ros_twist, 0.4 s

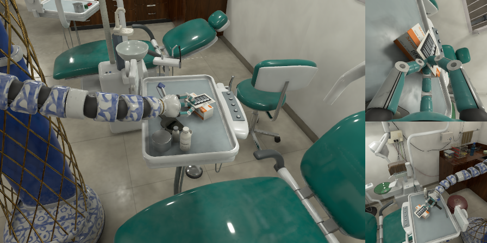R 214 793 49, -33 87 -36, 75 48 46, 0, tips 0 -4 146, 9 6 146, -6 5 146. Camera 1015 514 717, -71 22 -67, 28 96 2

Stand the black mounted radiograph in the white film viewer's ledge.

twist: {linear: {x: -0.047, y: -0.028, z: 0.079}, angular: {x: -0.35, y: -0.04, z: -0.13}}
gripper: {position: 0.002}
thumb: {thumb_x: 0.000, thumb_y: 0.000, thumb_z: 0.000}
index: {index_x: 0.000, index_y: 0.000, index_z: 0.000}
middle: {middle_x: 0.000, middle_y: 0.000, middle_z: 0.000}
